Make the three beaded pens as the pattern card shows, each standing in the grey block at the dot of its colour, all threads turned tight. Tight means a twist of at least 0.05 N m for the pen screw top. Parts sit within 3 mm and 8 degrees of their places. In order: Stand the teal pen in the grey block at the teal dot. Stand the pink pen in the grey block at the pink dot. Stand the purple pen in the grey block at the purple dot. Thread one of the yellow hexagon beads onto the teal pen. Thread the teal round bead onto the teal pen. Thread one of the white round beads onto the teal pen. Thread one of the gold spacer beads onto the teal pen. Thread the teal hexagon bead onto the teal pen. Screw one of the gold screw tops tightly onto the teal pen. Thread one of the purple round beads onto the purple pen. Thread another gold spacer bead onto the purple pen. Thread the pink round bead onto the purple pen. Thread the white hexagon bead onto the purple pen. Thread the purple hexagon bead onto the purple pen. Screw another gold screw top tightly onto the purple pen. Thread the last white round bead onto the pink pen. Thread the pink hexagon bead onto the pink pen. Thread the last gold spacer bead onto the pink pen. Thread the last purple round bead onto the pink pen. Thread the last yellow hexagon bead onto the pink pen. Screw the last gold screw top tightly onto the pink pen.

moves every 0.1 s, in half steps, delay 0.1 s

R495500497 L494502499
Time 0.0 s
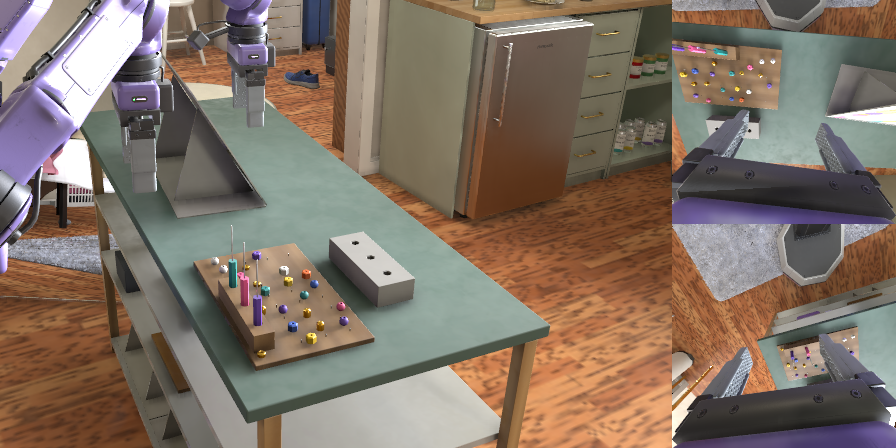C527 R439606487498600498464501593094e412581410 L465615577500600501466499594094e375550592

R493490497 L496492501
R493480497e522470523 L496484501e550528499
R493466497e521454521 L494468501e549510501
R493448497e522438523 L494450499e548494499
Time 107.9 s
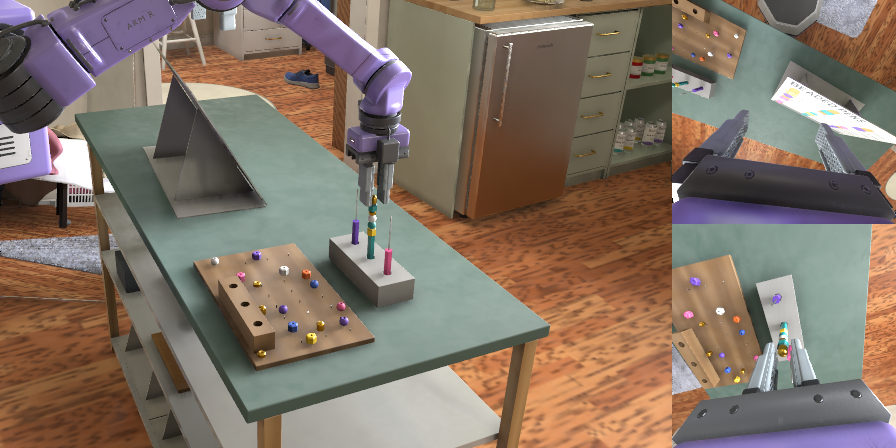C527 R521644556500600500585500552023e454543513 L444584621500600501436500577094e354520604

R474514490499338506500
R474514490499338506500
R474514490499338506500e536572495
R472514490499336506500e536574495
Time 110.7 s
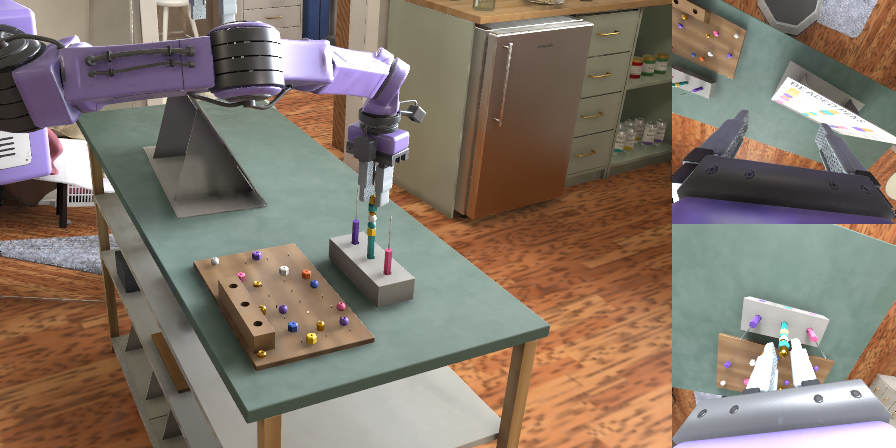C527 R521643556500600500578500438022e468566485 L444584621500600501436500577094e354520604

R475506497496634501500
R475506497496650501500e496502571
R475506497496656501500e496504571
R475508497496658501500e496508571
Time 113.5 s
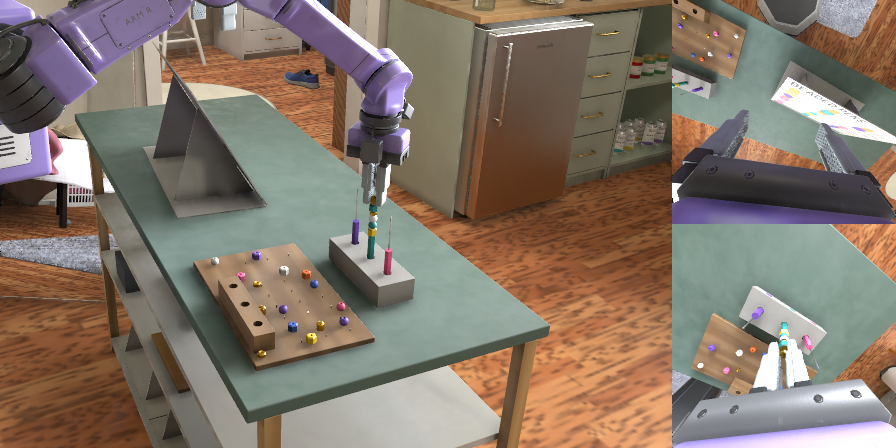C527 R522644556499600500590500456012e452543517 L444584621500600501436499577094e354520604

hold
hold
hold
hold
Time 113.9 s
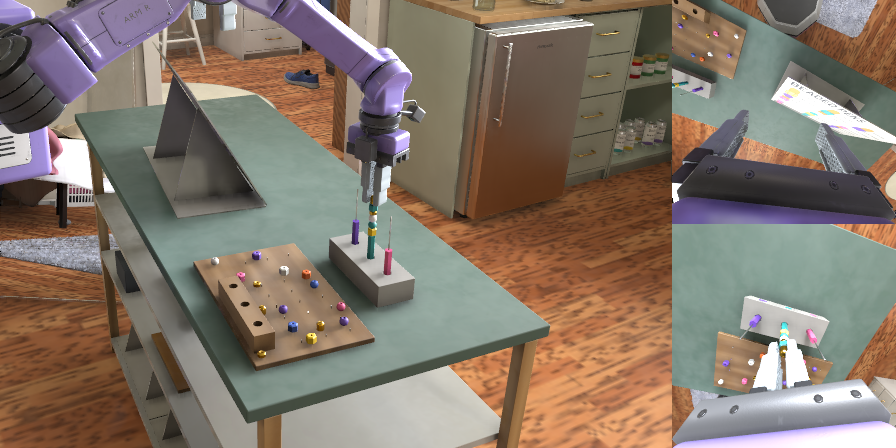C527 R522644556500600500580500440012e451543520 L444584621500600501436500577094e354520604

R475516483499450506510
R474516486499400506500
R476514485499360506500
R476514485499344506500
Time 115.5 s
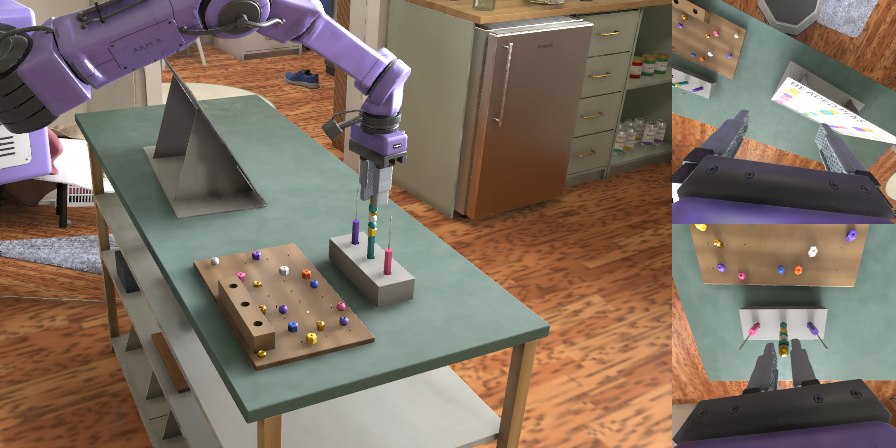C527 R521644556500600500431500572022e462548500 L444584621500600501436500577094e354520604

R477510493499336504500
R475508494499336504500
R475508494499336504500
R475508494499336504500
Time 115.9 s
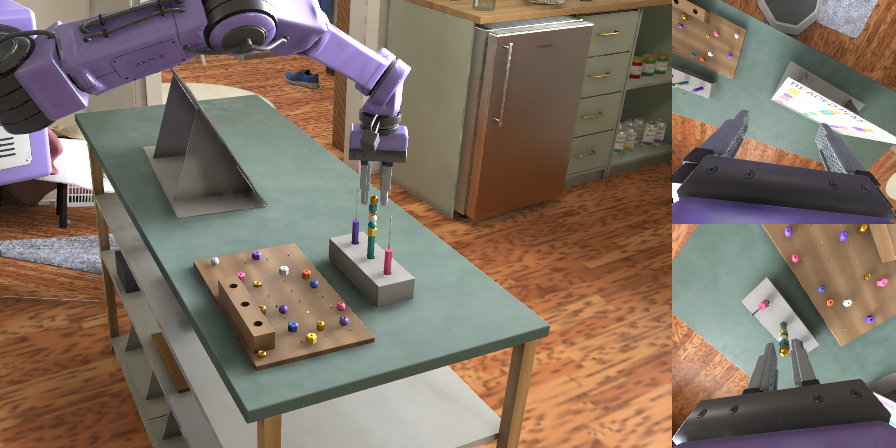C527 R521644556500600500400500492022e464552494 L444584621500600501436500577094e354520604

R477508495499334504500e516570526
R477508495500334502500
R477508495500334502500
R475508495500334502500
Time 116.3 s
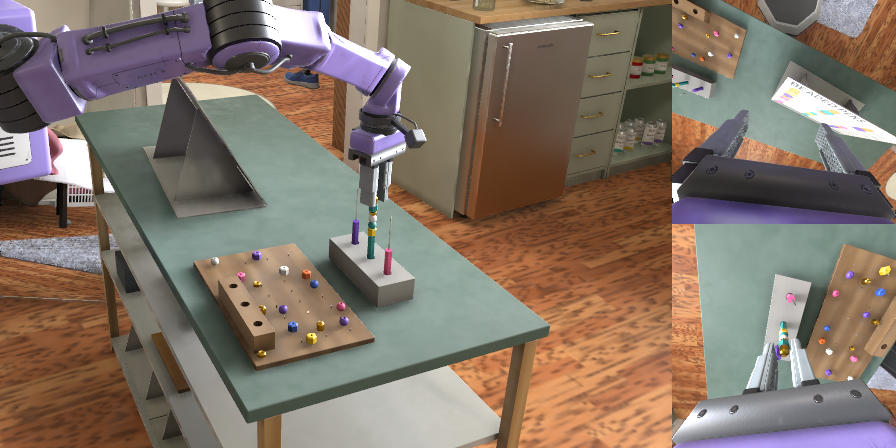C527 R521644556500600500444500417022e466557490 L444584621500600501436500577094e354520604

R475506497498334502500
R476506499498334502500
R478506499498334502500e508558543
R478506499501342504500e508560543
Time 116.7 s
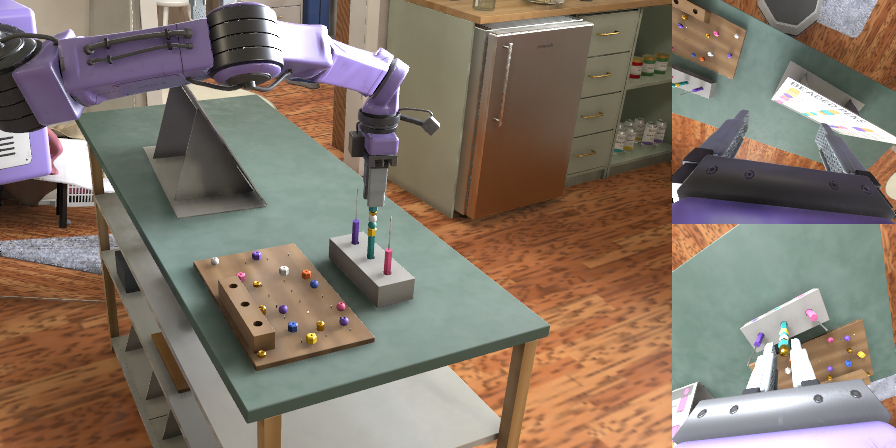C527 R521644556500600500530500404022e467561487 L444584621500600501436500577094e354520604

R477506497501384504500
R475506497498432502500
hold
hold
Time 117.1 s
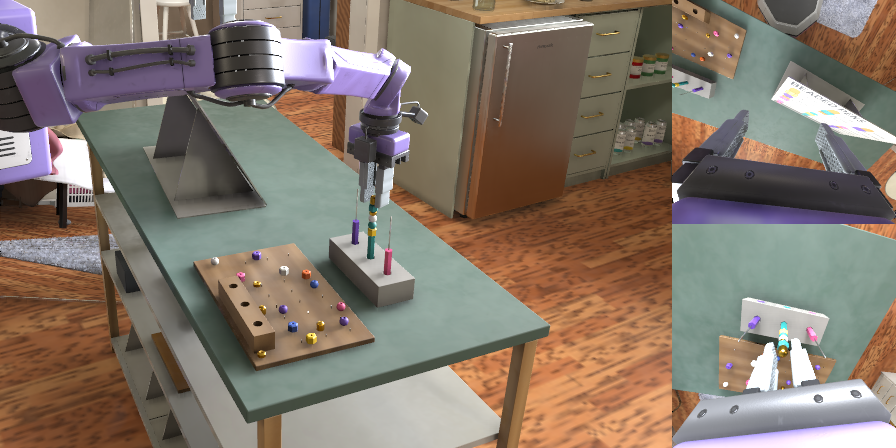C527 R521644556500600500578500437022e468565485 L444584620500600501436500577094e354520604

hold
R476504501498494502500
R476506499
R476506499
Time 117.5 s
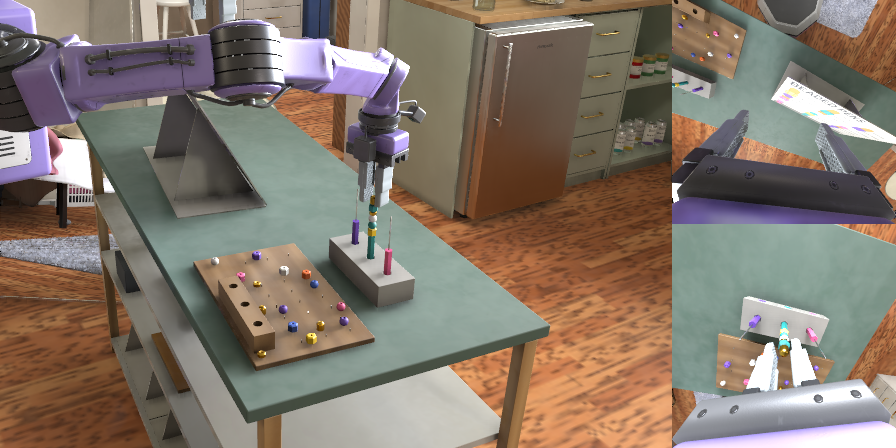C527 R521644556500600500578500438022e468565485 L444584621500600501436500577094e354520604

R474506500498520502478
R474506500498568502500
R474506500498614500500
R475506497496642501500
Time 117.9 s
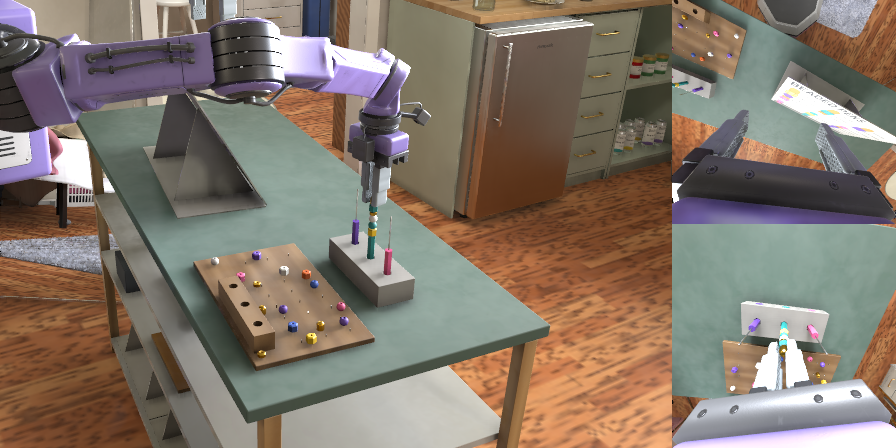C527 R521644556500600500564500423012e468565485 L444584621500600501436500577094e354520604

R475506497496652501500e496504573
R477506495496656503500e496508571
R475508495496656503500e496510571
R475508495496658503500e494508574
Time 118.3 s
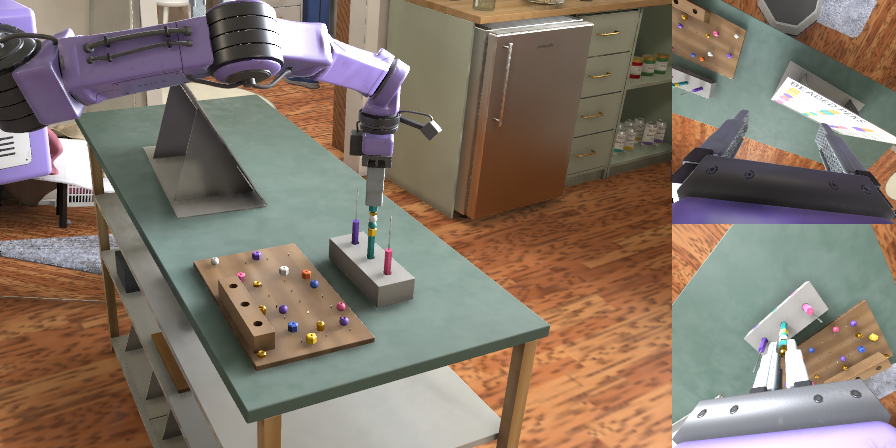C527 R521644556500600500484500401012e467560488 L444584621500600501436500577094e354520604

R475508495494658501500e493508576
R475508494494658501500
R475508494494658501500
R475508494496658503500
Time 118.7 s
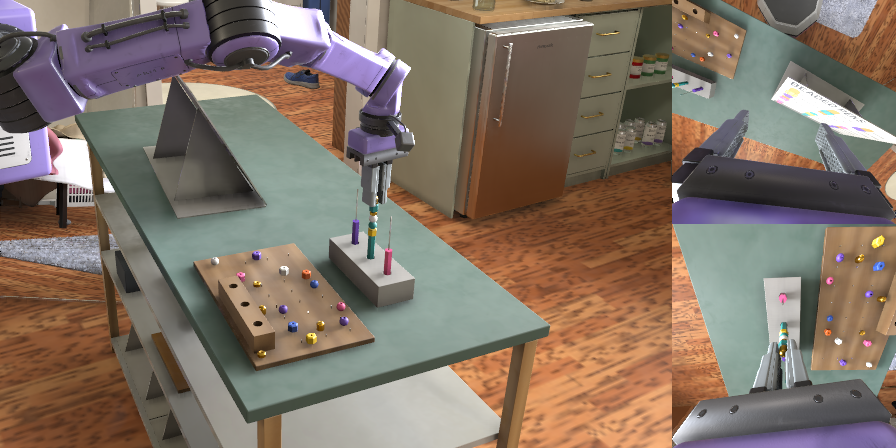C527 R522644556500600500413500451012e466556491 L444584621500600501436500577094e354520604

R475510492496658503500
R475510492494658503500e491520576
R475510492494658503500e493524576
R475510492494658503500e494528574
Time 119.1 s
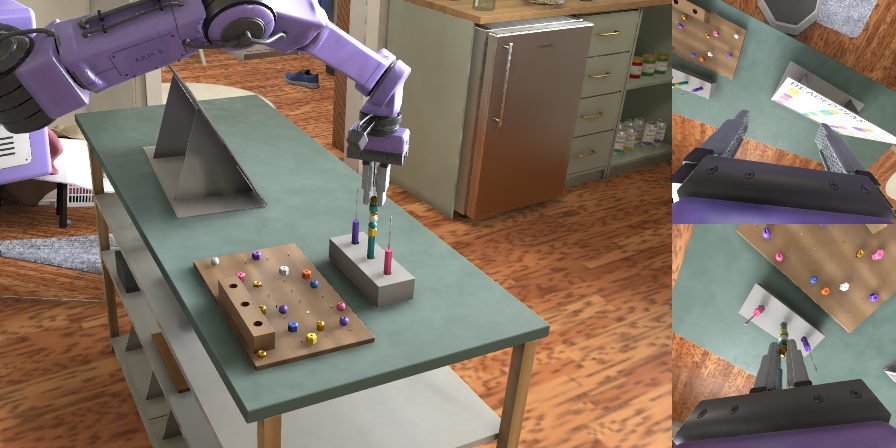C527 R522644556500600500407500537012e464551496 L444584621500600501436499577094e354520604

R472512490494658503500
R472512490494658503500
R472512490494658503500
R472512490494660503500
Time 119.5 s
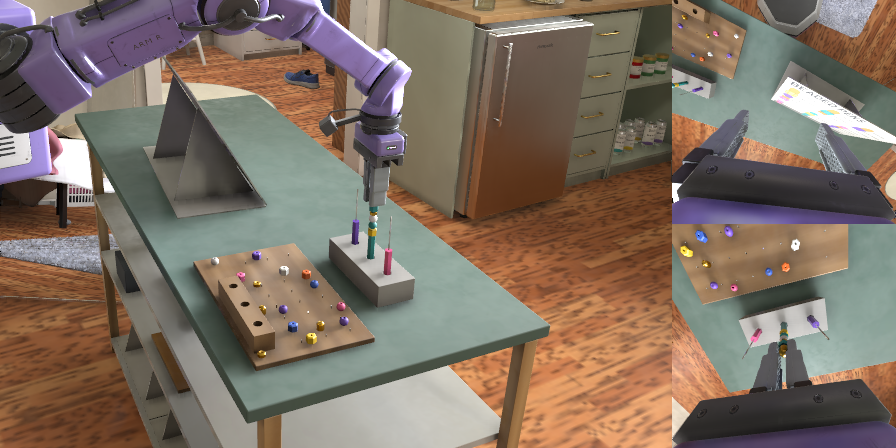C527 R522644556500600500471500596012e461547501 L444584621500600501436499577094e354520604

R474514490494660503500e496544567
R474514488494660503500
R474514488496660503500
R474514488496660503500
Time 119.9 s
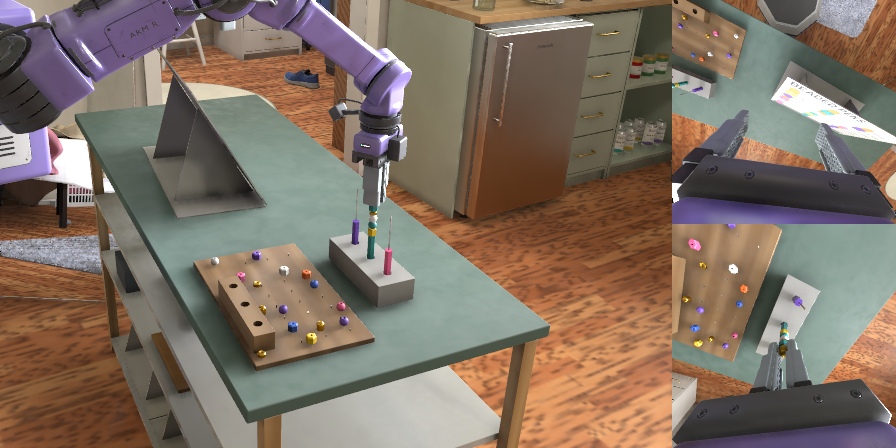C527 R521644556500600500556501583012e458544508 L444584621500600501436500577094e354520604

R474514488494660503500
R476514485495660505500
R476514485495662505500
R476514485494662503500
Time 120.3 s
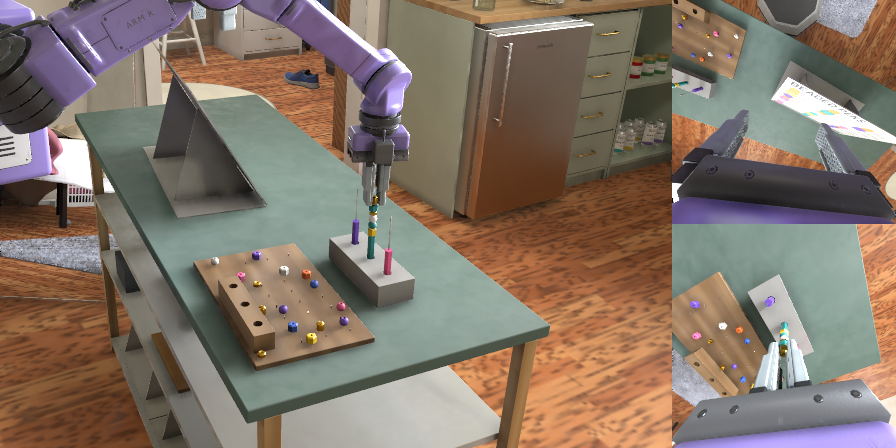C527 R521644556500600500600500508012e454543515 L444584621500600501436500577094e354520604

R476514485494636503500
R476514485497588505500
hold
R475514483
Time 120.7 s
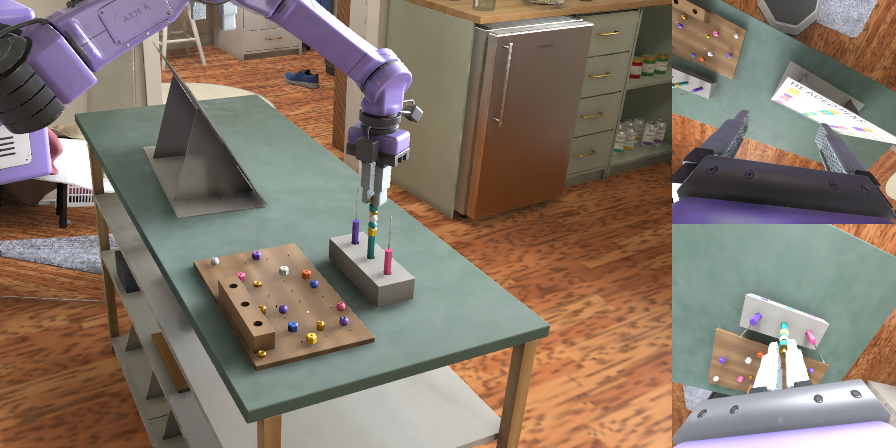C527 R522644556500600500582500443012e451543521 L444584621500600501436500577094e354520604

hold
hold
R476514485499452504510
R474516486499400504500
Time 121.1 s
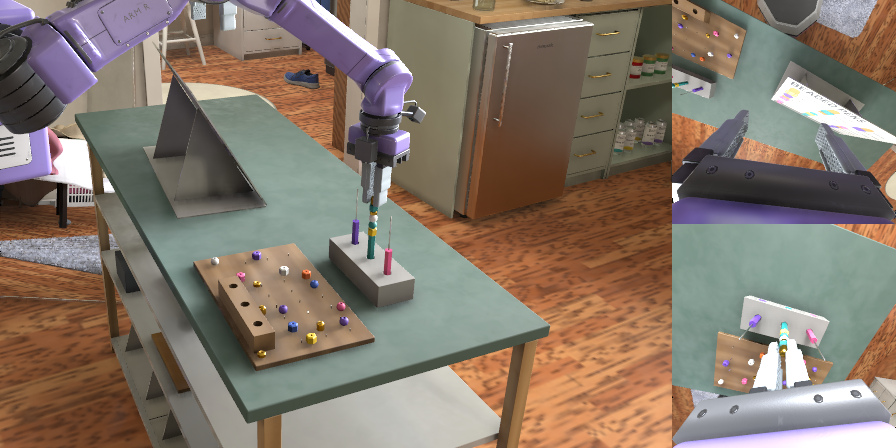C527 R522644556500600500581500441012e450543521 L444584621500600501436500577094e354520604

R474516486499360506500
R475516483499344506500
R478514485499340506500
R476514485499338506500
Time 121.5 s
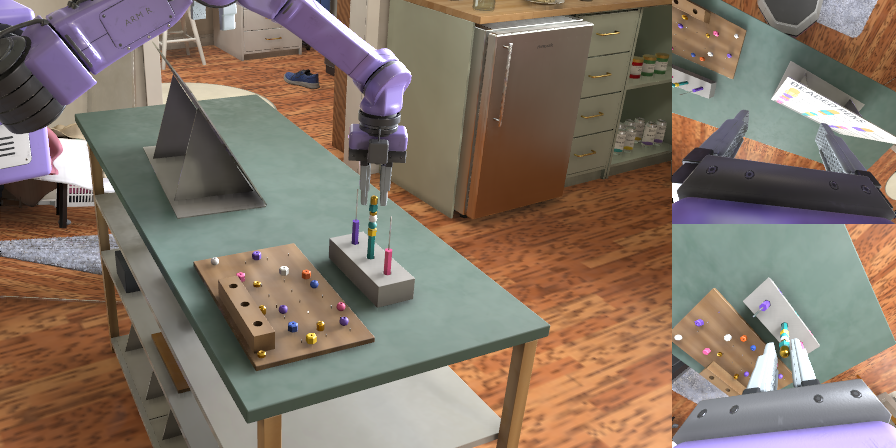C527 R521644556500600500599500510022e453543517 L444584621500600501436500577094e354520604

R476514487499338506500
R474512488499338506500
R474512488499338506500
R472514488499338506500e538568486
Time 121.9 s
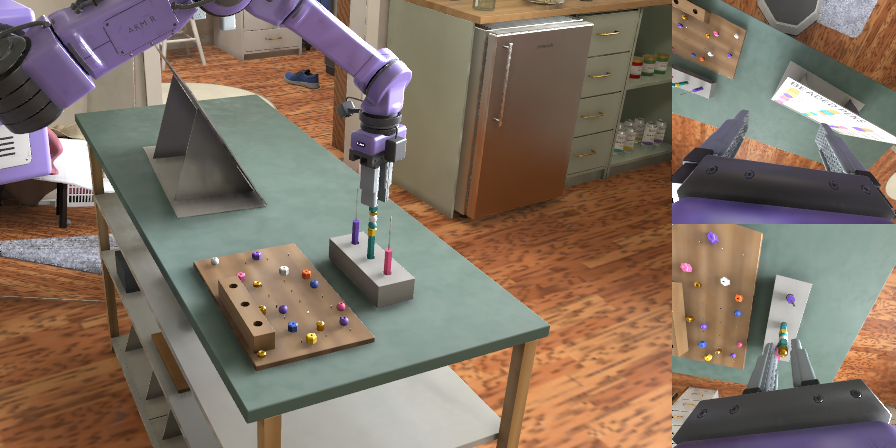C527 R522644556500600500554500584022e456544511 L444584621500600501436500577094e354520604

R474514488499338506500
R474514488499338506500
R474512490499338504500
R474512490499336504500
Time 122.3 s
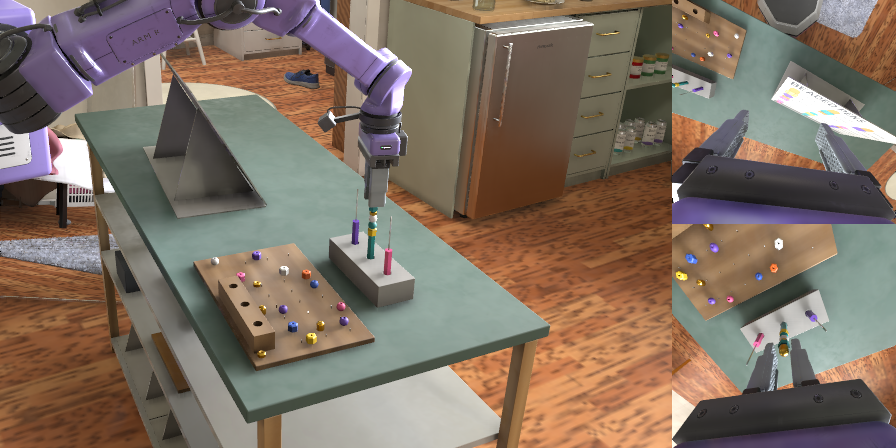C527 R522644556500600500469500595022e460546504 L444584621500600501436500577094e354520604

R473512492499336504500
R475510492499336504500
R475510494499336504500
R477510491499336504500e524574513
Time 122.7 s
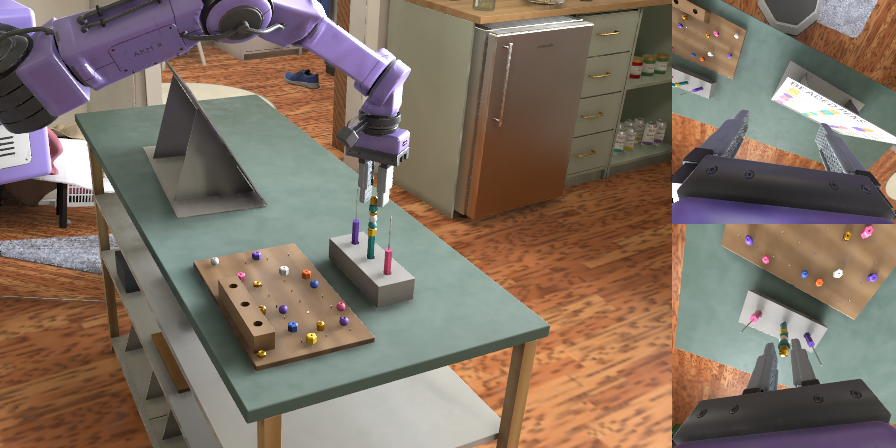C527 R521644556500600500407500536022e462549498 L444584621500600501436500577094e354520604

R477510493499336504500e522576515
R477508493499336504500
R477508493499336504500
R475508495498334502500
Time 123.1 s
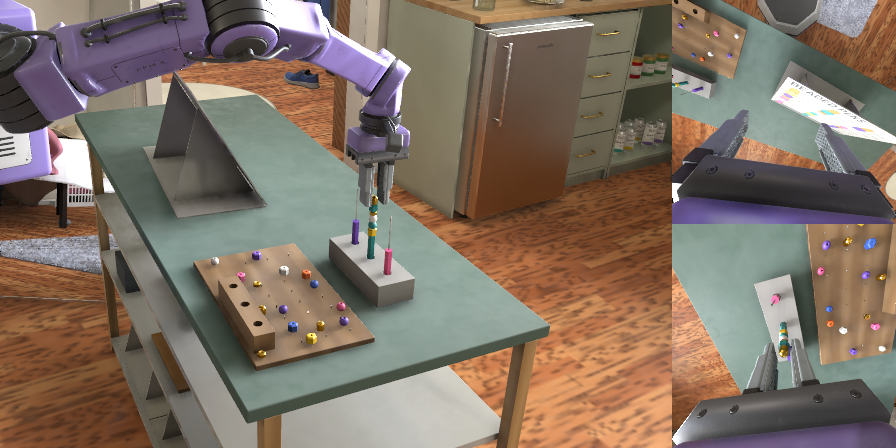C527 R521644556499600500414499450022e465554493 L444584621500600501436500577094e354520604

R475506495500334502500
R475506497500334502500
R477506497501334504500e509560535
R477506497498334502500e510560539
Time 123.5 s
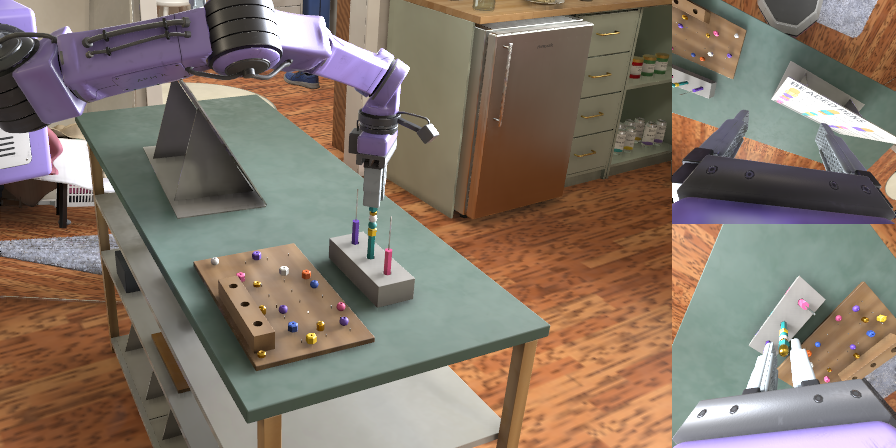C527 R521644556500600500485500401022e467558489 L444584621500600501436500577094e354520604

R477506497498334502500e510562539
R476506499500342502500
R476506499498384502500
R476506499498432502500
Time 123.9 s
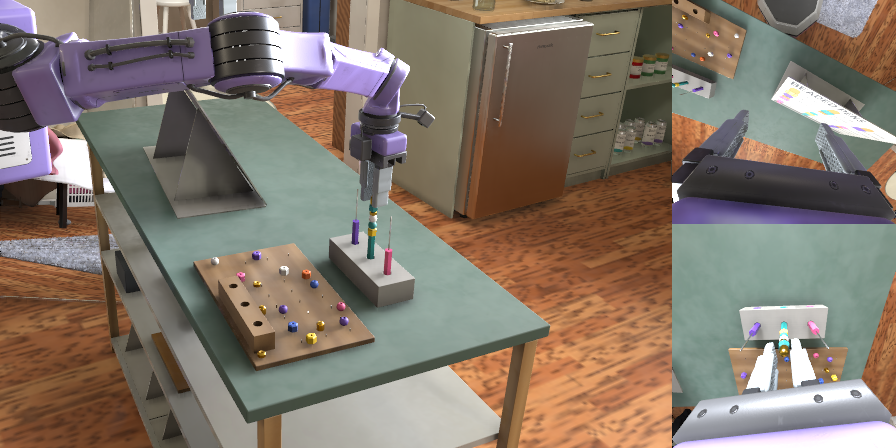C527 R521644556500600500566500425022e468563486 L444584621500600501436500577094e354520604

R476506499
R474506500498486502500
hold
hold
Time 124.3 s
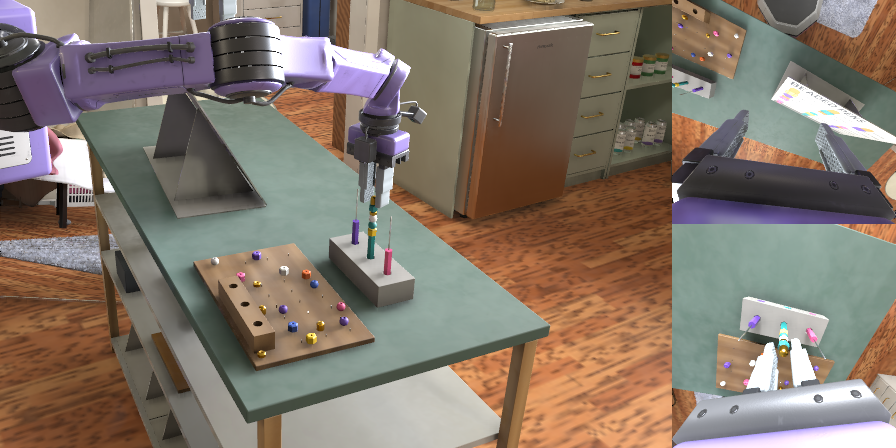C527 R521644556500600500578500438022e468565485 L444584621500600501436500577094e354520604

hold
R476506499498544502478
R476506499498594502500
R475506497496636501500
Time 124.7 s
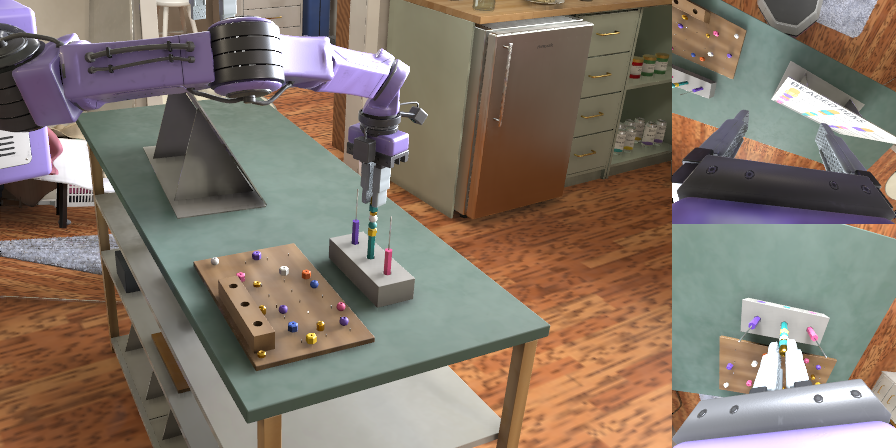C527 R521644556500600500571500430012e468565485 L444584621500600501436500577094e354520604

R475506497496650501500e496504571
R475506495496656501500e496506571
R475506495496656501500e496508571
R477508495496658503500
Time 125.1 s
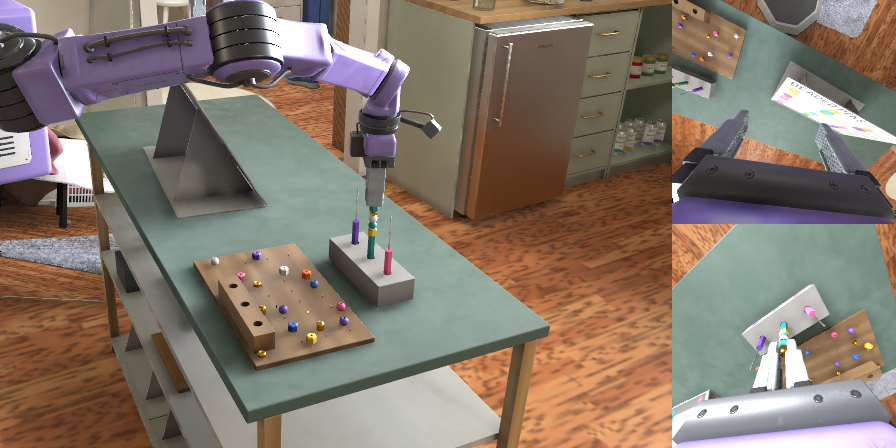C527 R521644556500600500484500401012e467559488 L444584621500600501436500577094e354520604

R475508495496658503500
R475508494496658503500
R475508494494658501500
R475508494494658503500e493516576
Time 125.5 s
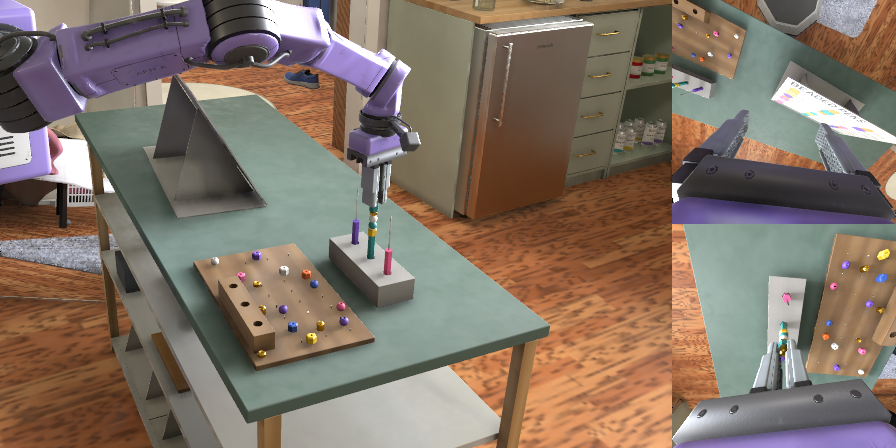C527 R522644556500600501419500442012e466555491 L444584621500600501436500577094e354520604

R475508492494658503500
R475510492494658503500
R475510492494658503500
R473512492494658503500
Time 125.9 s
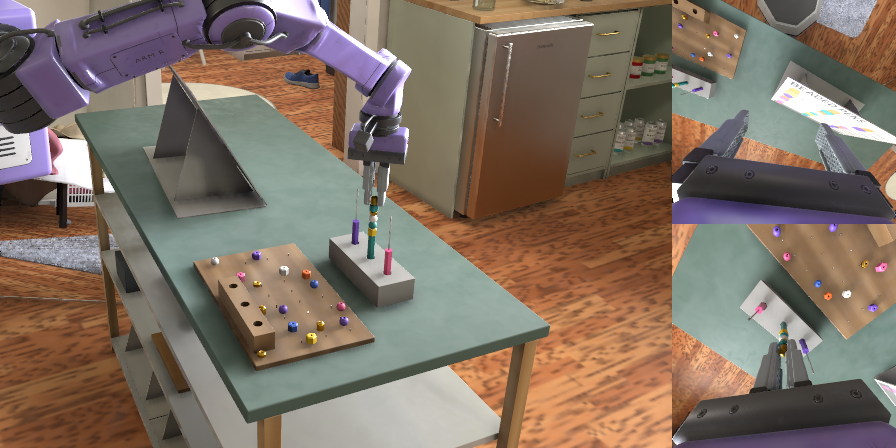C527 R522644556500600500404500527012e464551496 L444584621500600501436499577094e354520604

R472512490494658503500e494530570
R472512490494658503500
R474512488496660503500
R474514488496660503500
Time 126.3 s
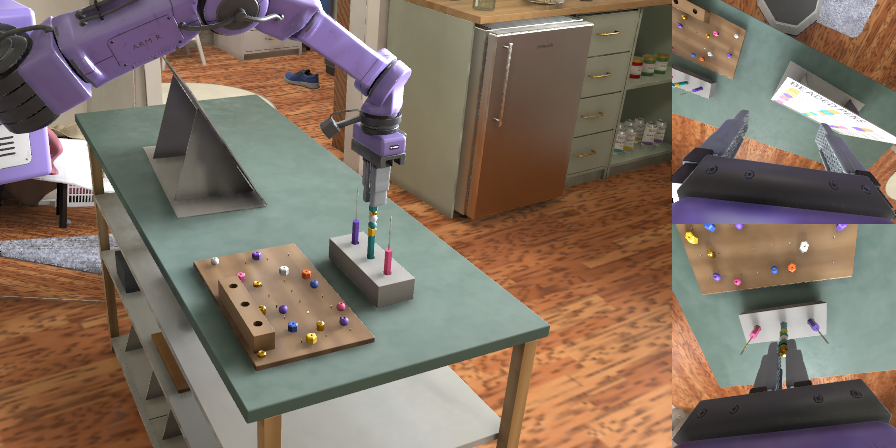C527 R522644556500600500460500592012e461547502 L444584621500600501436500577094e354520604

R472514488494660503500
R472514490494660503500
R474514490495660505500e497550565
R476514487495660505500e500554559
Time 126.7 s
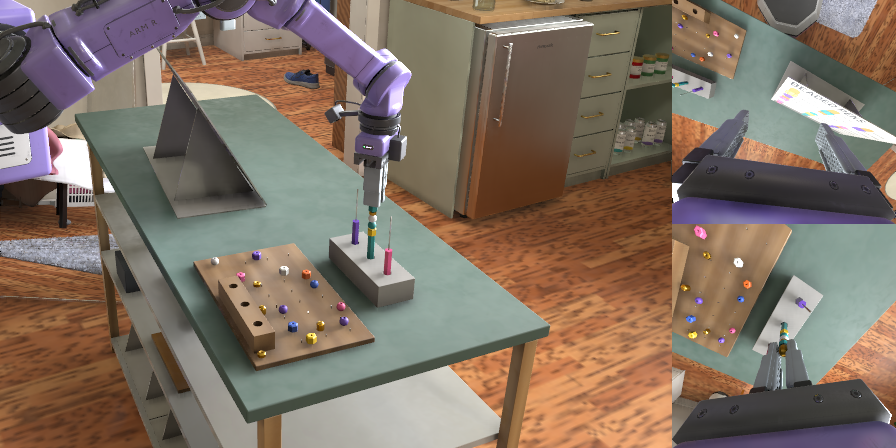C527 R521644556500600500556500583012e456543510 L444584621500600501436500577094e354520604

R476514485497660505500
R476514485494660503500
R476514485494660503500
R476514487494662503500
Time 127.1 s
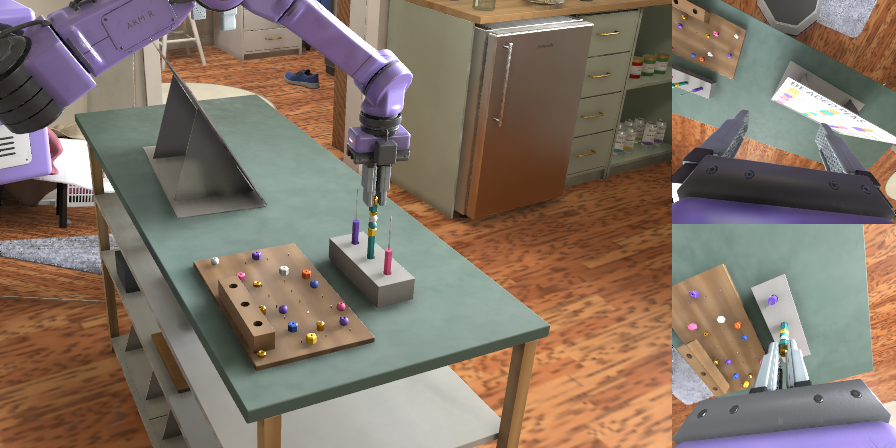C527 R522644556499600500598501519012e454543514 L444584620500600501436499577094e354520604

R476514485494654503500
R476514485497612505500
R476514485497564505500
hold
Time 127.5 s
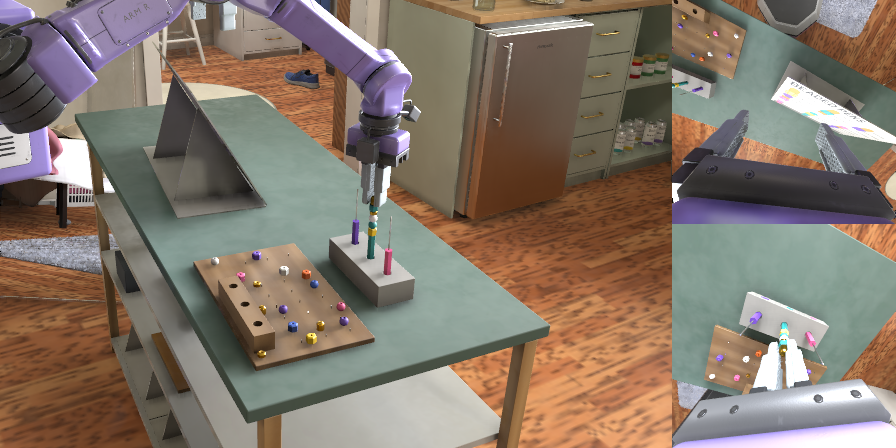C527 R521644556500600500584500446012e451543521 L444584621500600501436500577094e354520604

hold
hold
hold
R475514483499450506510
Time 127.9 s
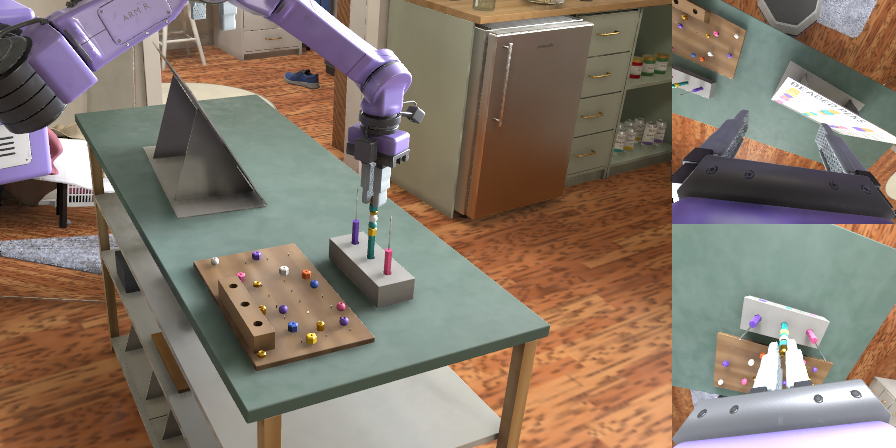C527 R521644556500600500580500441012e450543522 L444584621500600501436500577094e354520604

R475514483499400506500
R475514483499360506500
R476514485499346506500e543558478
R476514485499342506500
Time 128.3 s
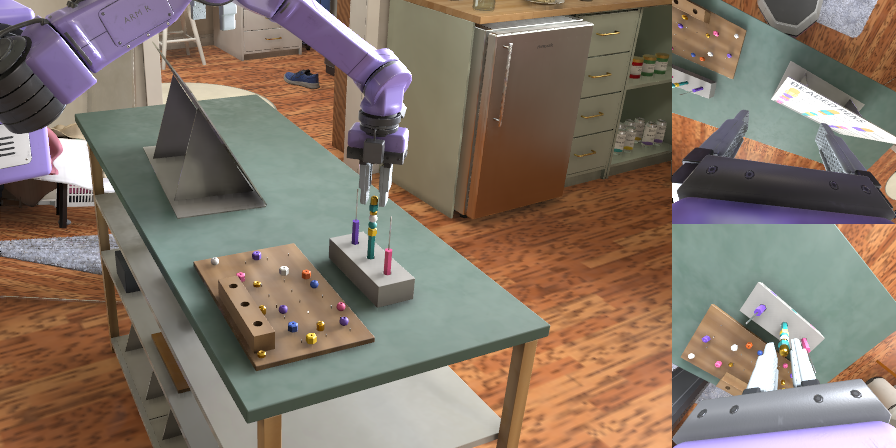C527 R521644556500600500599500488022e452543519 L444584621500600501436500577094e354520604

R476514485501340506500
R474514488501338506500
R474514488499338506500
R472514490499336504500
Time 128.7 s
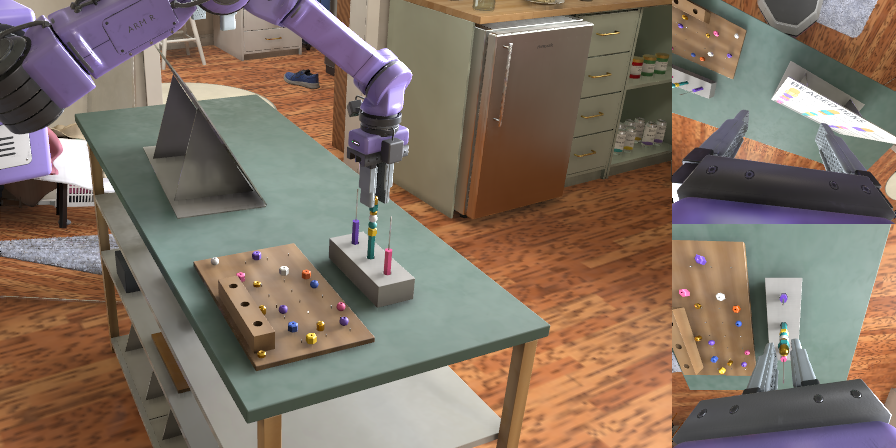C527 R522644556500600500572500569022e455543512 L444584621500600501436500577094e354520604

R474514488499338504500
R474514490499336506500
R474512490499338506500
R474512490499336504500
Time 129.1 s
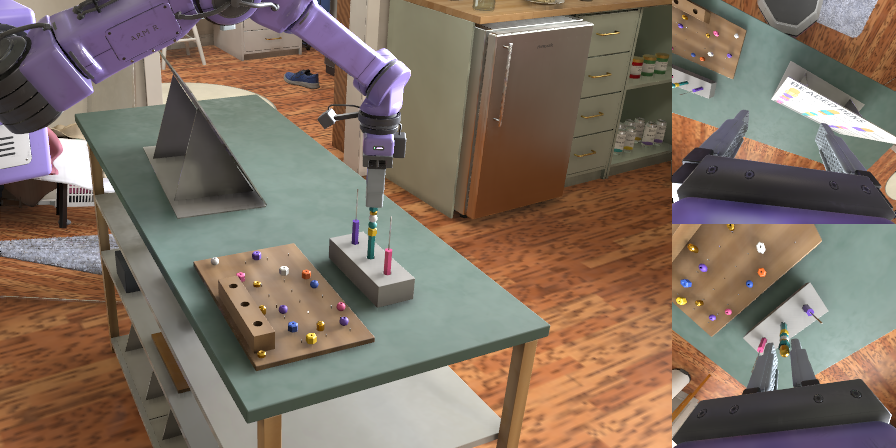C527 R522644556500600500480500598022e459546504 L444584621500600501436500577094e354520604

R474512490499336504500e530572500
R474512490499336504500e531574502
R477510491499336504500e529576506
R477508491499336504500e524572513
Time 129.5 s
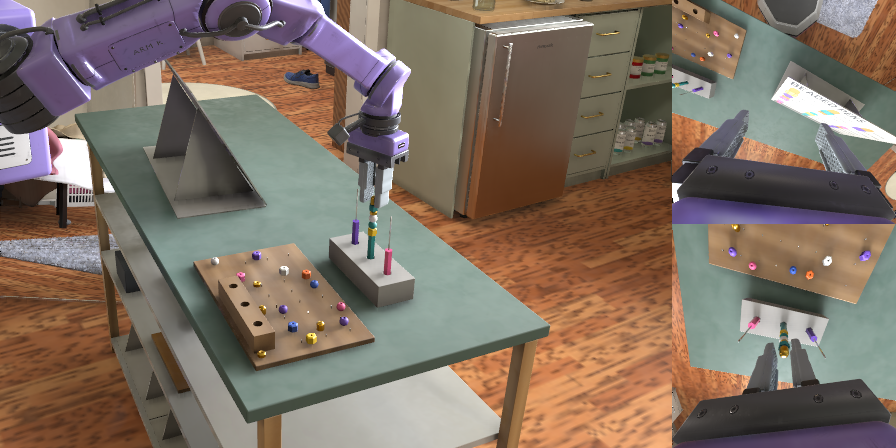C527 R521644556500600500417500555022e462548499 L444584621500600501436500577094e354520604

R477510493499336504500e519570518
R475508494498336502500e522570523
R475508494498336502500
R475508495498336502500
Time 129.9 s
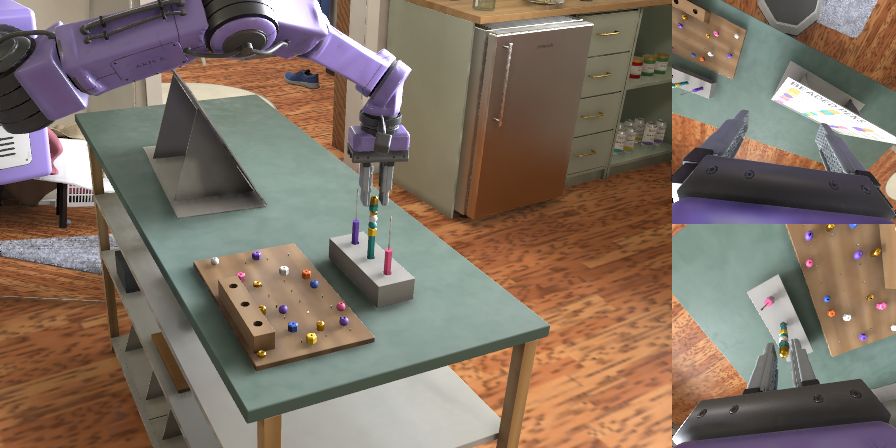C527 R521644556500600500405500470022e465553494 L444584621500600501436500577094e354520604

R477508495498336502500
R477508495499334504500
R477508495499334504500
R477506497501334504500e511564535
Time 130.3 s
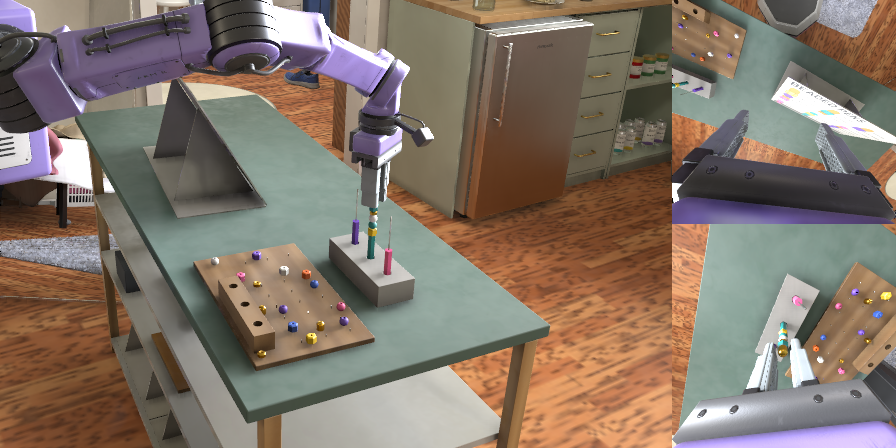C527 R521644556500600500464500407022e466557490 L444584621500600501436500577094e354520604

R475506497500334502500e511562535
R475506497500334502500e509560537
R475506497500342502500e508554543
R476506499498384502500
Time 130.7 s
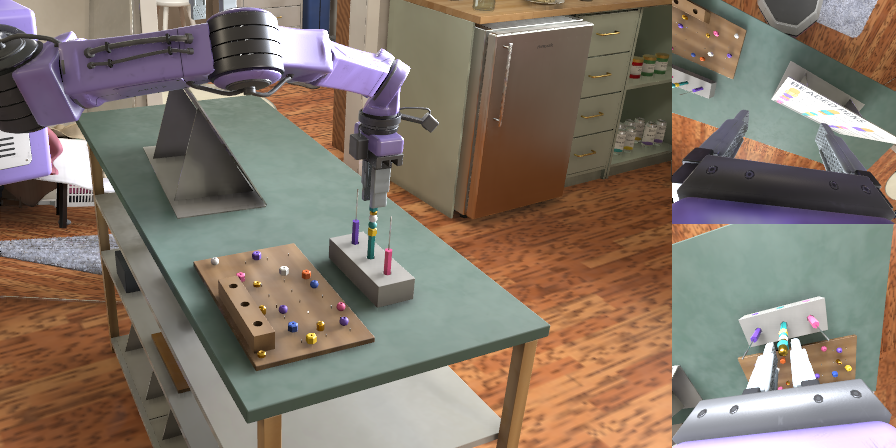C527 R521644556500600500550500413022e468562486 L444584621500600501436500577094e354520604

R476506499498432502500
hold
R474506500498486502500
hold
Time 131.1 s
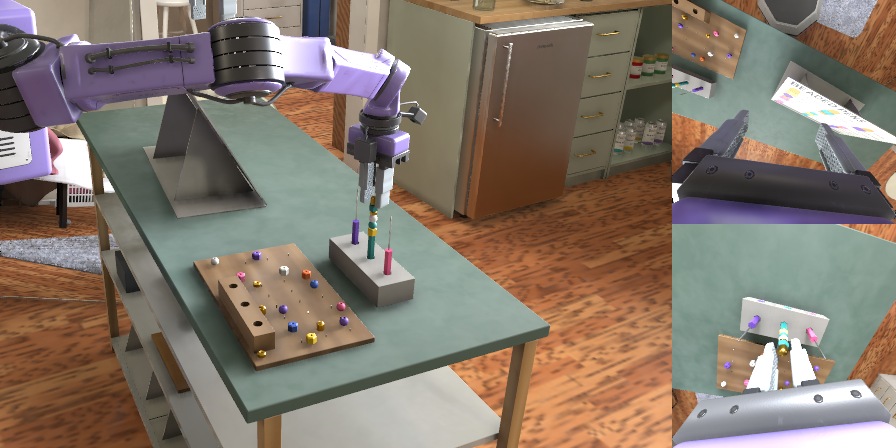C527 R522644556500600500578500438022e468565485 L444584621500600501436500577094e354520604

hold
hold
R476506499498544502478
R476506499498592500500
R475504497496632501500
